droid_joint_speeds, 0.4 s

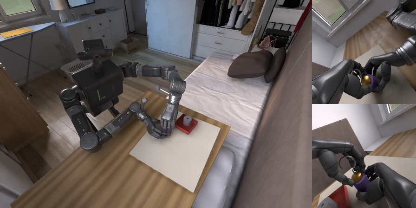R joints 85 14 -79 106 0 -90 151, 623 61 58, 69 60 -41, 67 -74 6, 45, tips 15 17 125, 21 77 126, 4 77 126, -13 75 122, -27 70 109. L joints 111 26 -76 70 106 -75 -27, 625 60 102, -1 -1 -100, -31 95 0, 30, tips 19 -23 125, 21 -68 126, 4 -67 125, -12 -62 121, -28 -64 110. Torso joints 128. Base. Camera 995 -364 779, -53 51 -68, 72 70 -4

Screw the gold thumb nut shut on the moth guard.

[0.00, 0.01, 0.01, 0.04, 0.01, -0.03, -0.01, 0.31, 0.001, -0.032, 0.001, 0.000, 0.034, 0.001, 0.000, 0.036, 0.001, 0.000, 0.029, 0.000, 0.000, 0.045, 0.000, 0.03, 0.02, -0.01, 0.05, -0.05, 0.02, 0.16, 0.44, -0.007, 0.039, -0.001, 0.000, -0.031, 0.000, 0.000, -0.034, 0.000, 0.000, -0.047, 0.000, 0.000, -0.035, 0.000, 0.000, 0.000, 0.000, 0.000]
